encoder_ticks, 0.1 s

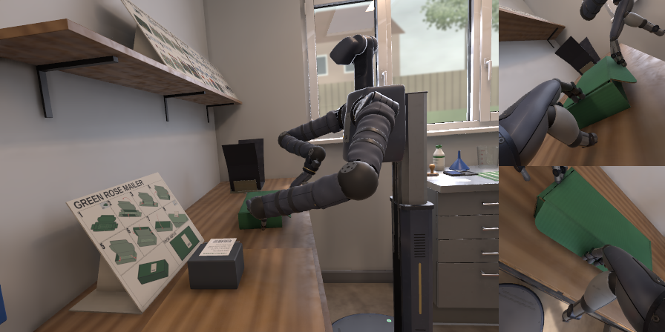R joints 74 25 -113 137 33 -95 119, 306 -54 54, -15 0 -99, 99 -1 -15, 96, tips 15 -12 123, 21 104 124, 4 106 125, -12 107 122, -28 105 102. L joints 33 55 -59 93 142 -43 -97, 467 138 55, 12 -58 -80, -16 79 -59, 69, tips 15 -5 125, 24 -88 126, 6 -89 125, -9 -40 66, -22 -39 59. Torso joints 772. Base. Camera 340 1214 393, 14 -98 -13, -99 -14 -8
2885,2329,759,3607,2423,963,3404,96,15,-12,123,21,104,124,4,106,125,-12,107,122,-28,105,102,2427,2675,1372,3104,3668,1562,946,69,15,-5,125,24,-88,126,6,-89,125,-9,-40,66,-22,-39,59,772,0,0,2048

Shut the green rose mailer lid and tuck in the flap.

2891,2340,768,3592,2443,988,3384,96,15,-12,123,21,105,123,4,110,125,-12,107,121,-28,105,102,2428,2671,1365,3099,3661,1565,950,66,15,-5,125,24,-88,125,7,-83,125,-9,-40,66,-21,-39,59,771,0,0,2048
